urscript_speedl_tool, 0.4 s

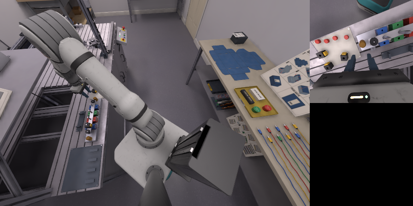R -495 634 431, 0 100 -1, -12 -1 -99, 35. Base. Camera 734, 0 87 49, 100 0 0

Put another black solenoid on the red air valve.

speedl(in_tool([-0.066, -0.168, 0.078, 0.02, 0.00, 0.19]), a=5)
rq_move(174)
set_base([0.000, 0.000, 0.000])
